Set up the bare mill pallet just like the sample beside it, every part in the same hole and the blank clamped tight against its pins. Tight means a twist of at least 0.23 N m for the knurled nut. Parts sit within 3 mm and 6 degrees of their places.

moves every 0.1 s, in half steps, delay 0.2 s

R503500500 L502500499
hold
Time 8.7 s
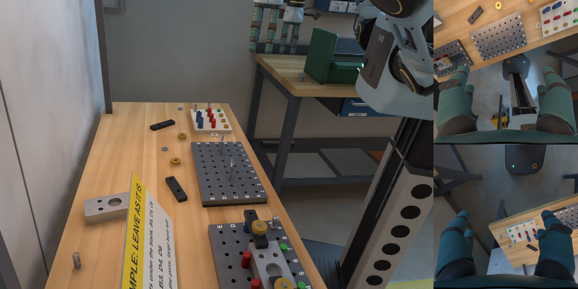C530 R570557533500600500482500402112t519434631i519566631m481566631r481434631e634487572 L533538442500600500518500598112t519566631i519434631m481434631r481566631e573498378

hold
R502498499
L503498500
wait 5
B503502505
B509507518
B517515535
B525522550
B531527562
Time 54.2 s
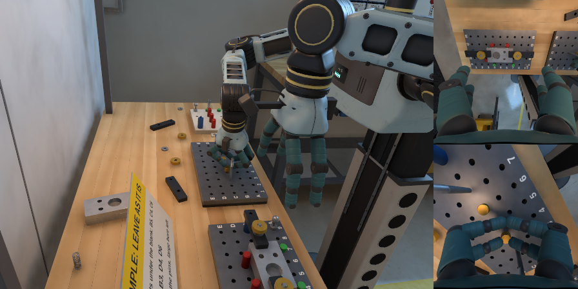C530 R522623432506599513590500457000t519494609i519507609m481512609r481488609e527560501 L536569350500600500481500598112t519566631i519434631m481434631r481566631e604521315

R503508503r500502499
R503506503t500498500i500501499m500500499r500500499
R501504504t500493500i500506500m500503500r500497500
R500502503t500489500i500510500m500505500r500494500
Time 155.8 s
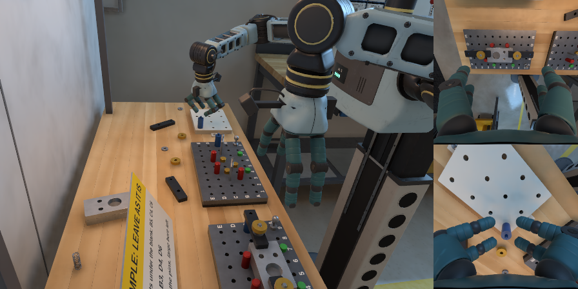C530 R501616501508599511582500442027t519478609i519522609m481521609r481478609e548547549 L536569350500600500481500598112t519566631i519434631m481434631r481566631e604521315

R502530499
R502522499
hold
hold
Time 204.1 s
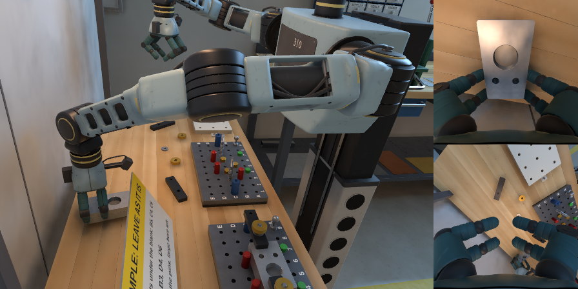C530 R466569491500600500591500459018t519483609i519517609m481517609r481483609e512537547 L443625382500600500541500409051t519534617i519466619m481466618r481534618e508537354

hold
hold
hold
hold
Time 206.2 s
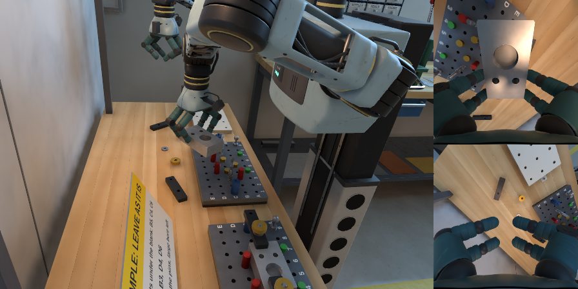C530 R466569491500600500591500459018t519483609i519517609m481517609r481483609e512537547 L498597426500600500423499436051t519534617i519466619m481466618r481534618e512512357

L591542567500560497500
L561560543500540497500
L536568524502522499500
L518562508
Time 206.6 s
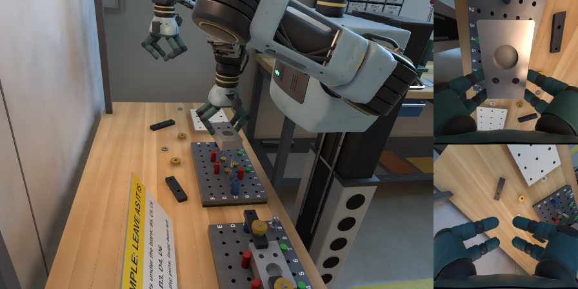C530 R466569491500600500591500459018t519483609i519517609m481517609r481483609e512537547 L516600440500600499404500472051t519534617i519466619m481466618r481534618e509513371

L510546502
L504526499
hold
hold
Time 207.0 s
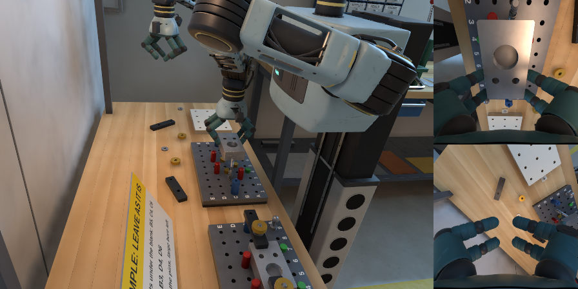C530 R466569491500600500591500459018t519483609i519517609m481517609r481483609e512537547 L520610443500600500402500481051t519534617i519466619m481466618r481534618e507518377

hold
hold
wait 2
Lt500482494m500528486
hold
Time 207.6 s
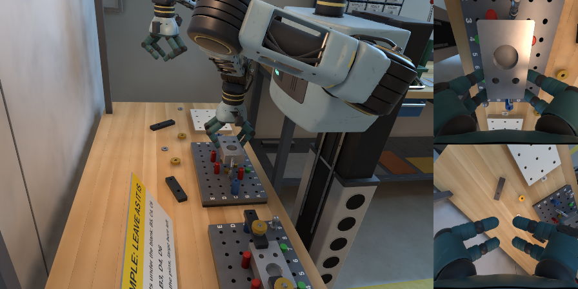C530 R466569491500600500591500459018t519483609i519517609m481517609r481483609e512537547 L520612443500600500402501481051t519534617i519466619m481466618r481534618e507519378

hold
L504502499
L503508500
L503518500498502501500
L503526500
L504532499
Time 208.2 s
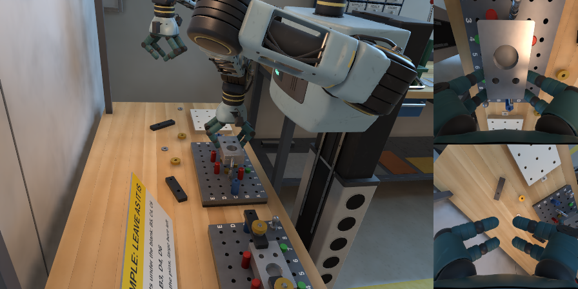C530 R466569491500600500591500459018t519483609i519517609m481517609r481483609e512537547 L520612443500600500402500481051t517534617i519466619m481466618r481534618e507519378

L504532499
L503528497
L503520497
L500510497
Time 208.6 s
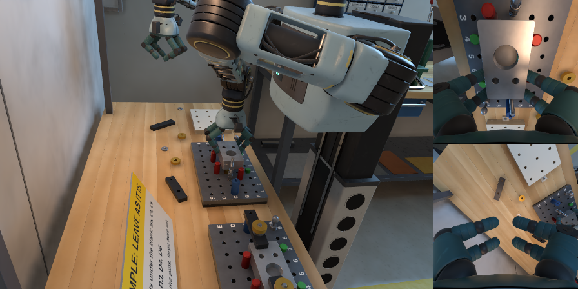C530 R466569491500600500591500459018t519483609i519517609m481517609r481483609e512537547 L520618443500600500402500482051t517534617i519466619m481466618r481534618e506522380

L500504494
L500500494
L499500493t501486496i500522492m500522491r500478492
Lt500495499i500508498m500508498r500492498
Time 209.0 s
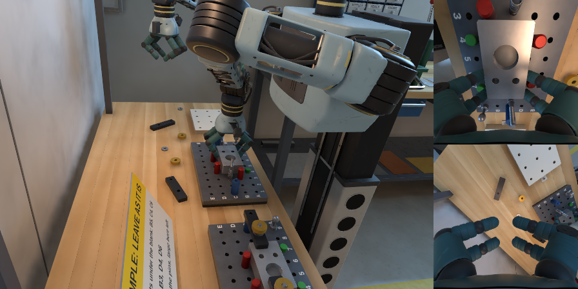C530 R466569491500600500591500459018t519483609i519517609m481517609r481483609e512537547 L520620443500600500402500482051t517534617i519466619m481466618r481534618e506523381

Lt500502501i500498501m500498501r500502501
L502500496t498504505i500496506m500496506r500504506
Li500497506
Lt499502504
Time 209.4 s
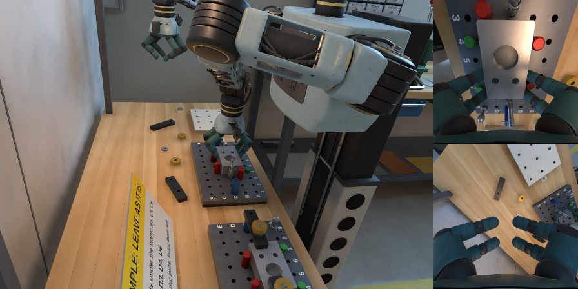C530 R466569491500600500591500459018t519483609i519517609m481517609r481483609e512537547 L519620442500600500402500482054t517535618i519465619m481465618r481535619e506523380

L502500499t500502502i500500501
Lt501502501i500499500m500499500r500501500
Lt502501501
L503498500r500502500
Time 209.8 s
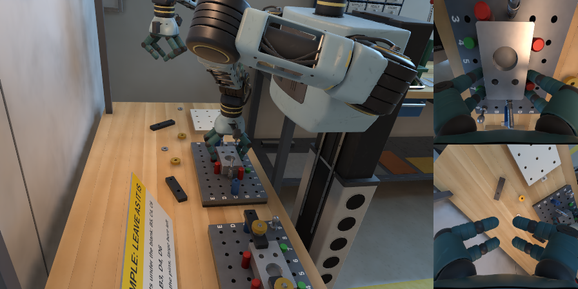C530 R466569491500600500591500459018t519483609i519517609m481517609r481483609e512537547 L519620442500600500402500482062t517540624i519461624m481461624r481539624e506523380

L503490500i500499500m500499500
L502480499r500501500
L503460497t501501500
L503442497
L503430497
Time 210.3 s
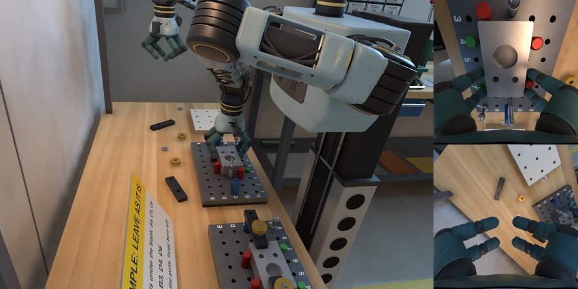C530 R466569491500600500591500459018t519483609i519517609m481517609r481483609e512537547 L519618442500600500402500482063t518540624i519461624m481461624r481540624e506522379

L503426497
L502438499
L502452499
L502472499
